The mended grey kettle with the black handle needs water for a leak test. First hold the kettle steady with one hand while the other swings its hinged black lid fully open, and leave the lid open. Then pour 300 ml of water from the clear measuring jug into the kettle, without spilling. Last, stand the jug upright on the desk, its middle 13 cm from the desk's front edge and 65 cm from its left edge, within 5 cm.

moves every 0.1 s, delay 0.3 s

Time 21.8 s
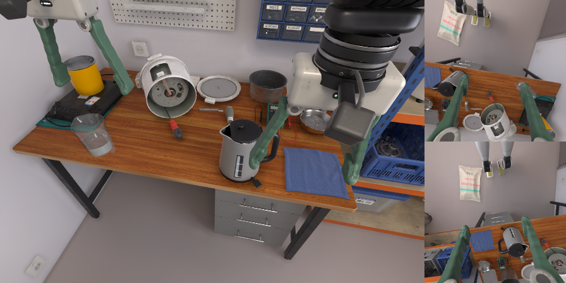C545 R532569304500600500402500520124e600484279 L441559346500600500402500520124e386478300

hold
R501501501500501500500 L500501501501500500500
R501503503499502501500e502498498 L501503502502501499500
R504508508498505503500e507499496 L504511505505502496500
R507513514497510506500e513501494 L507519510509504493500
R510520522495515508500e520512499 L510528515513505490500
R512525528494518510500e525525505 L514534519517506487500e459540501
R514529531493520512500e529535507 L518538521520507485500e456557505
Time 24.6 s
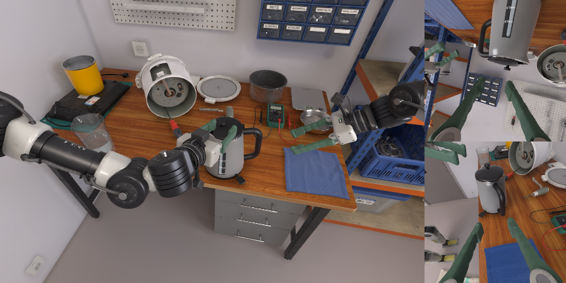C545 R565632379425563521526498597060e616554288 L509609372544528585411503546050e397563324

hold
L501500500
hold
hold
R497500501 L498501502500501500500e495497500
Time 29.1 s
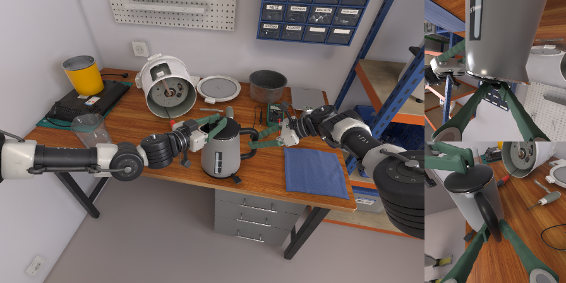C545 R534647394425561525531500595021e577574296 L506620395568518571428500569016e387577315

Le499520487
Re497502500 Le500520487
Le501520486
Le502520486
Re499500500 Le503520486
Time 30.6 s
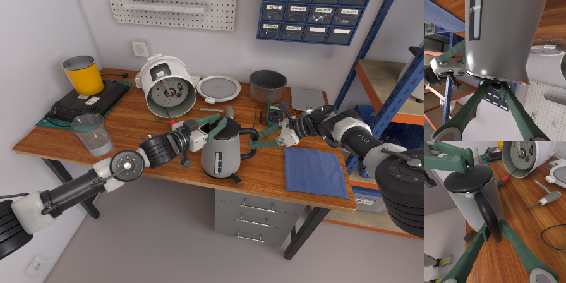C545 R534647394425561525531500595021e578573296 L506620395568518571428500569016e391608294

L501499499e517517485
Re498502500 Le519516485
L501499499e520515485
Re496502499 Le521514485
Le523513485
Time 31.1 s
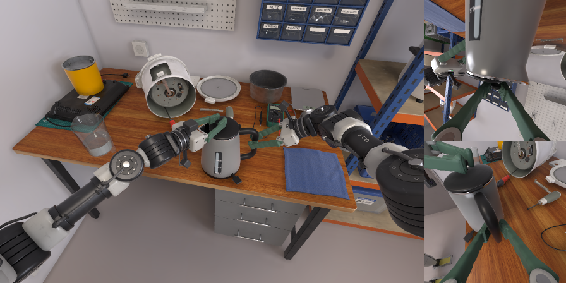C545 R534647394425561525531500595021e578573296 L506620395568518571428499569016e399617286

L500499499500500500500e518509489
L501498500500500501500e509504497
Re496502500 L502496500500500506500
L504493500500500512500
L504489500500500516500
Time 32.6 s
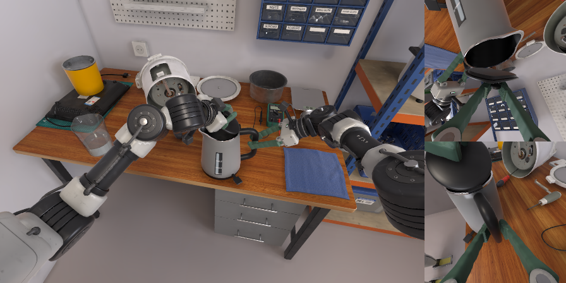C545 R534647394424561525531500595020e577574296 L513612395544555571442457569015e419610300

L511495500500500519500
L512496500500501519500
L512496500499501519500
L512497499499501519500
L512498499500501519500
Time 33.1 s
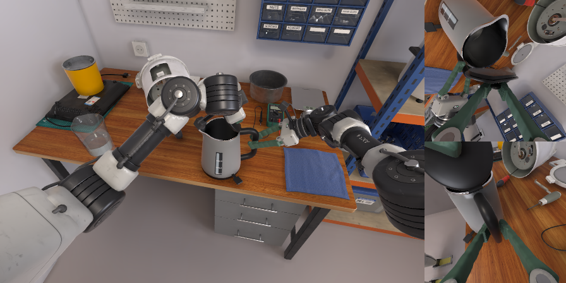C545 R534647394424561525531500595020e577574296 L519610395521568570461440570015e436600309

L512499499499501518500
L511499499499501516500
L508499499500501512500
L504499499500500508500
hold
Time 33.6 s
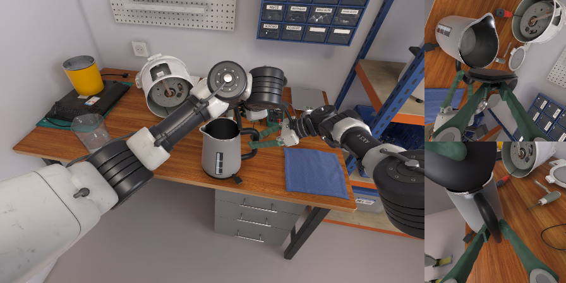C545 R534647394424561525531500595018e577574296 L525610396497573569485432572015e453587314

hold
hold
R500500499500500500540 L500500500500500501530
R500500499500500500540
R500500500500500500540
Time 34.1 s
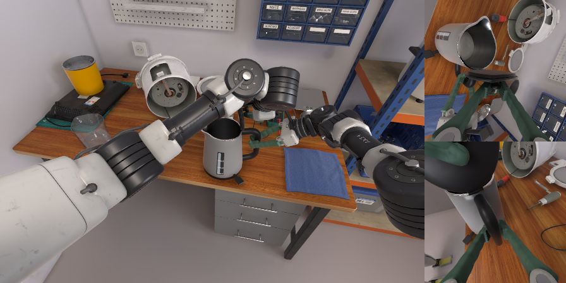C545 R534647394425561525531500595015e577574296 L527610396490572569491431572014e459582315

R500499501500500500536
R499500500
hold
hold
hold
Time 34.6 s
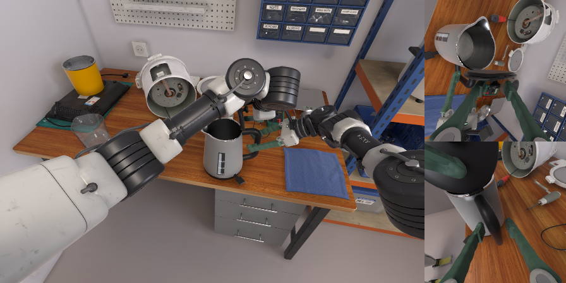C545 R534647394425561525531500595059e577574296 L527610396490572569492431572045e459581315

R500499500 L500500499
R502499500 L500498498
R507496500e516490502 L502495495
R512492498 L504489490
R518485495 L505484485
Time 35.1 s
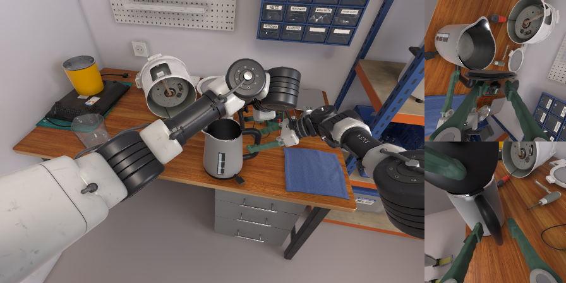C545 R534647394424561525531500595060e577574296 L527610396490572569492431572045e459581315

R523481492 L506480481
R529476491 L506479479500501500500
R533474491 L505479479501501500500
R537472492 L502482480502504499500
R539472491 L497487482503509497500
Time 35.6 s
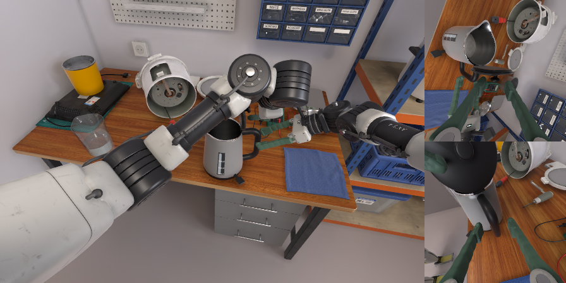C545 R543641392425561525531500595060e594563296 L529603388490572569492431572045e463584312

R541473490 L490492484505514495500
R542477490 L484497485508518493500
R542484488 L480500486510520492500
R543492487 L478501487511521492500
R537497489 L481501488510519493500
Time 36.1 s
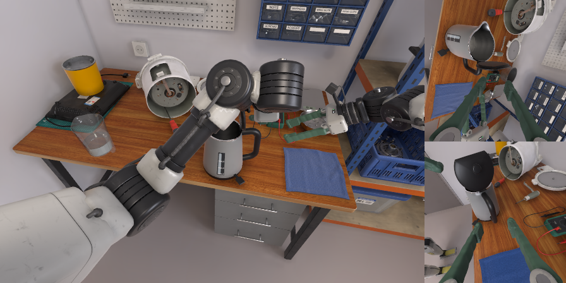C545 R563626387425561525532500595060e613549291 L528595378507568573499427568045e461595305

R524499492 L485501491508514495500
R513500495 L488501494506510496500
R510500497 L489502495506509496500
R509501497 L490503494506509496500e424471519
R506500498 L488503494506509496500e429470511
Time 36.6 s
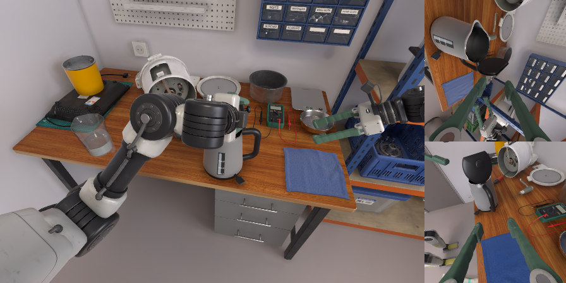C545 R581623382425561525531500595060e623545285 L519595372536552577509416553045e433609301

R503500499 L487503494506509496500e439476500
L486502496506508496500e449486491
L485503495507508496500e458498482
R501501500 L480505494510509495500e457510468
L472506493513510494500e452512456
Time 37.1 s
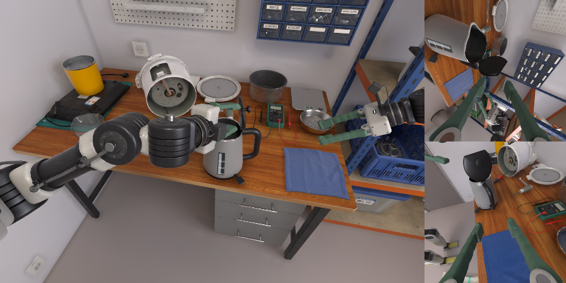C545 R585623381424561525531500595060e624546284 L512596368552540576511409541045e398596308

R500499499 L463507493516510495500e449506452
L457509494518509496500e450497455
L453513495519507498500e454491459
L451516497519505499540e461487463
L450518500519503501540
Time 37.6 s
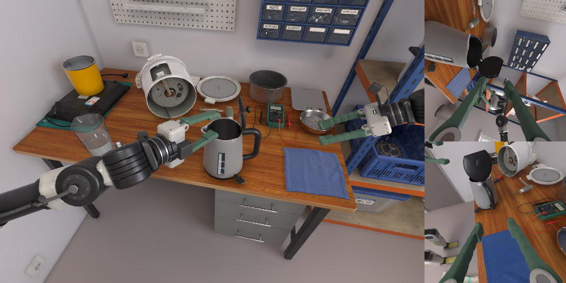C545 R585623381425561525531500595060e624546284 L498599365567519572509402519045e373598291

L448520502518501504540
R500501500 L448521504516499506540
L449522505515497507540
L449522507514496509540
L449523508513495510540
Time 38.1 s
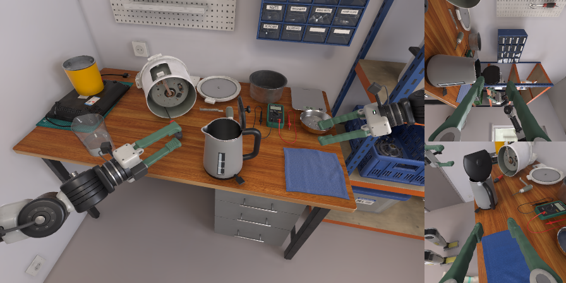C545 R585623381425561525531500595060e624546284 L474607364572499570511401488054e353591273

L450523509513495511528
L450524509512494512500e493493494
L450523511511494514500
L450524511511493515500
L450524511510493515500
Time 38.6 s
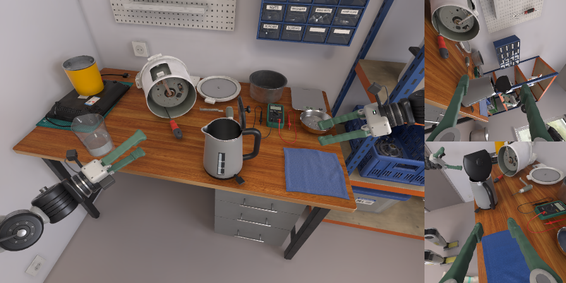C545 R585623381425561525531500595060e624546284 L444620368568493573531413462124e346586265

L451525512510493516500
L451525513509494517500
L451525513508494517500
L450525513508493518500
L451525513508493518500
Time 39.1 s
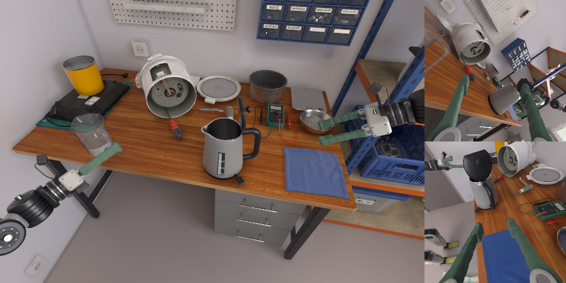C545 R585623381425561525531500595060e625546284 L417633374560496580559434452124e344584263

L451525513507493519500
L451525514506493520500
L452525514505494520500
L453525513504494519500
L457522512504495518500
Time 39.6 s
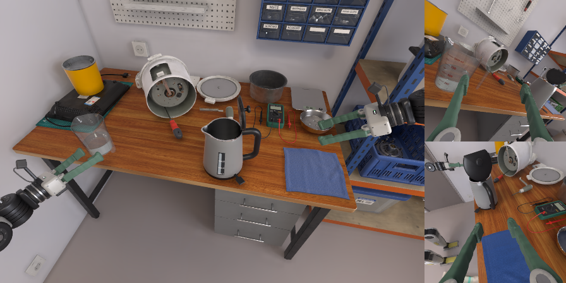C545 R585623381425561525531500595060e625546284 L390646380551503586581466453124e346587263

L464519510503495515500
L475513507502496510500
L487507504501498506500
L495502502
L499501500
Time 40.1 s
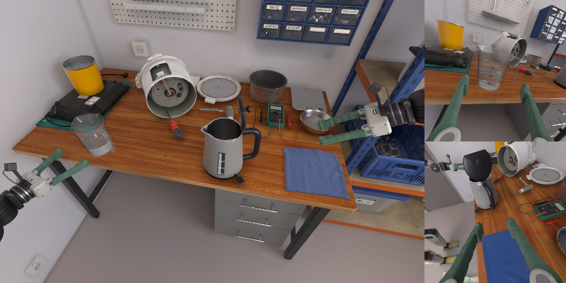C545 R585623381425561525531500595060e625545284 L368658386542511590591497459124e351592266

hold
hold
L501500503
L502501506
L506503514
L509505522500499500500
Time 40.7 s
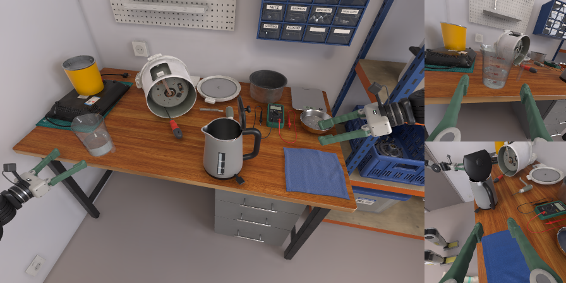C545 R585623381425561525531500595060e624546284 L366659387540512591591500459124e352594267

L511506526
L511505526
L509503523
L508502520
L507501517
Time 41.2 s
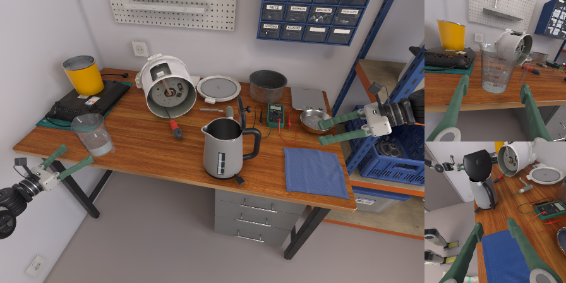C545 R585623381425561525531500595060e624546284 L369661396540512591592500460124e358598273

L507501517
L507501517
L508501517
L507501517
L507501516e524503519
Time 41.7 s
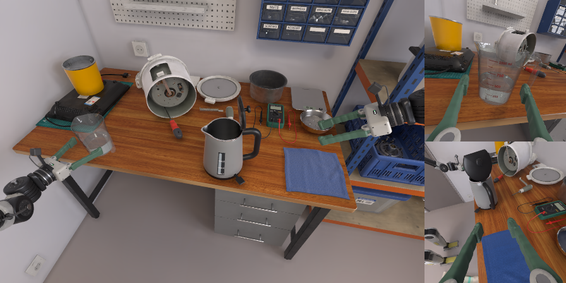C545 R585623381425561525531500595060e625546284 L374662406540512591592500460124e368601281

L505501513e521502516
L504501509e515501512
L501501505e508501506
Le502500502
hold
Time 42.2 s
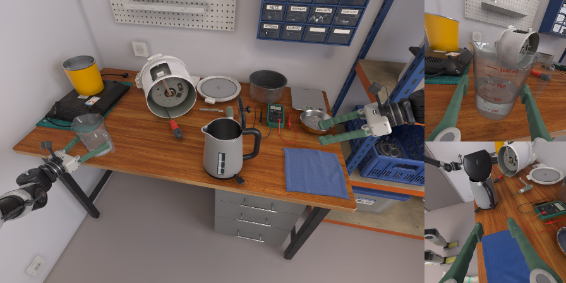C545 R585623381425561525531500595060e624546284 L377662415540512591592500460124e379603291

L500500500500500500460
L500500500500500500460
L500500500500500500460
L500500500500500500460
L499500500500500500490
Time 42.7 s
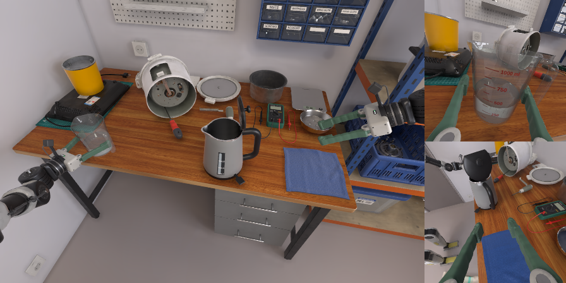C545 R585623381425561525531500595060e625546284 L378663416540512591592500460124e381603292

L499500500500500500490
L499499500500500500490
L499497500
L499493500
L500483501
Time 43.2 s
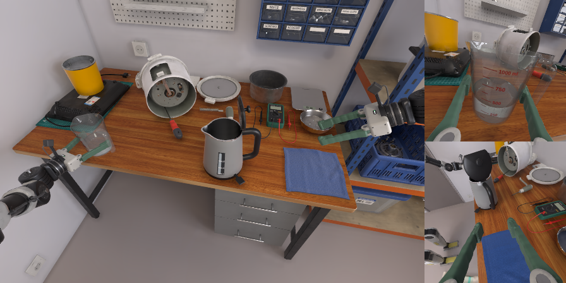C545 R585623381425561525531500595060e624546284 L378663416540512591592500460115e381603292

L501475500500500500500
L500469499
L500468498
L501472499
L501480499
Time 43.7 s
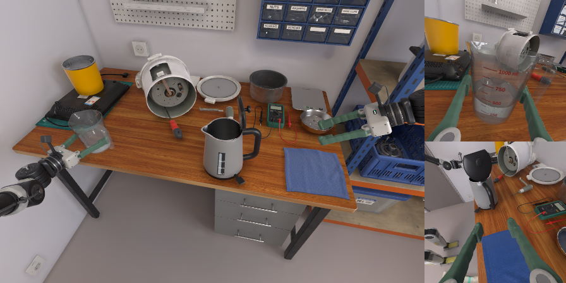C545 R585623381425561525531500595060e625546284 L378657416539512591592500461115e370598288

L500489499
L500494500
hold
hold
hold
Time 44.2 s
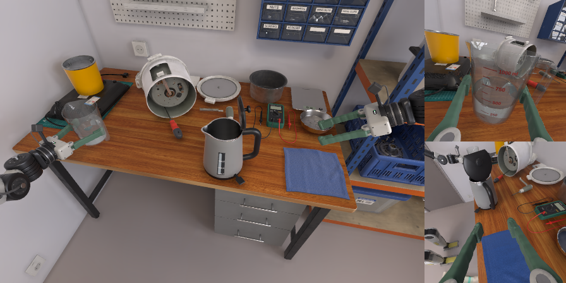C545 R585623381425561525531500595060e624546284 L378645416539513591592500460115e358589284

hold
L502498498
L505498497500502500500
L512496494500505500500
L521493491500509500500
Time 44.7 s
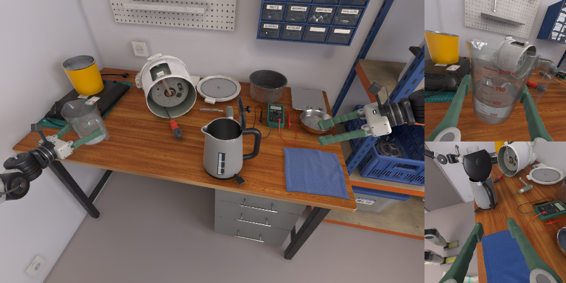C545 R585623381425561525531500595060e625546284 L378645416540512591592500460115e358589284

L532490486500512500500
L539488482500515500500
L544487479500518499500
L546485478500519499500
L548486478499519499500e497486508
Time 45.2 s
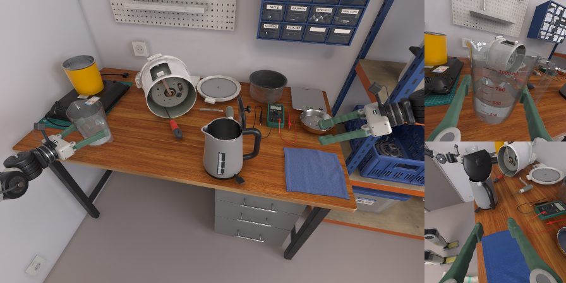C545 R585623381425561525531500595060e625546284 L387643412550513586586500450115e356586283

L548486478498518498500e499486510
L547487478496518497500
L547487477495518497500
L547487477493517496500
L547487477491516496500
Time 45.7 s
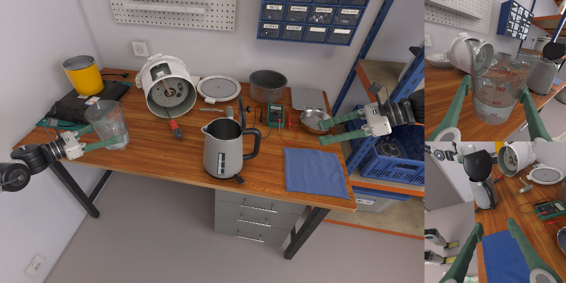C545 R585623381425561525531500595060e625546284 L409637402573513567568498427115e353579286

L547487477490516497500
L546487478490516497500
L545488477490516498500
L545488477489516498500
L545488477489515499500
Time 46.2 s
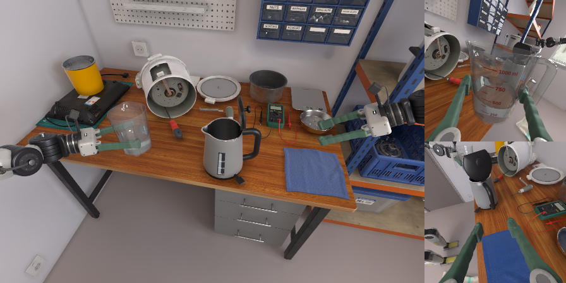C545 R585623381425561525531500595060e624546284 L436630388592515537539483410115e355574292

L545488477488515499500
L545488477488514500500
L544488478488514501500
L544488478488514501500
L543488478488514502500
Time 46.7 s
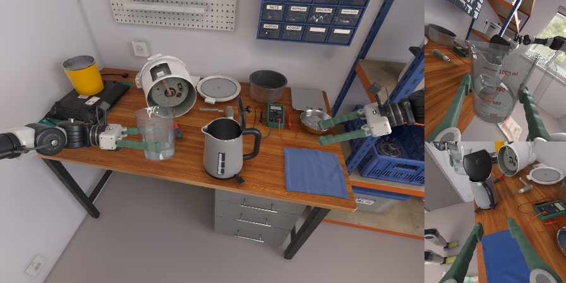C545 R585623381425561525531500595060e624546284 L460625376598516507512463408115e362570302

L542489478489514503500
L539489480489513503500
L533490483491511503500
L525492487493508502500
L515495492496505501500
